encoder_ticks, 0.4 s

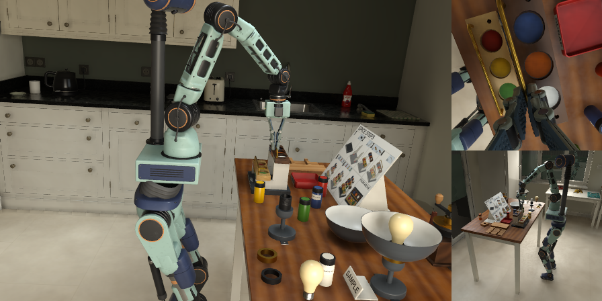R joints 14 15 42 119 -15 48 -53, 402 157 189, 5 0 -100, 100 -1 5, 4. Torso joints 410. Base. Camera 144 -1405 624, 3 96 -29, 100 -2 6
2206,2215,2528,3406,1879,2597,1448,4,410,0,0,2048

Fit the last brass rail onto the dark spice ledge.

2201,2222,2525,3413,1871,2585,1456,0,410,0,0,2048
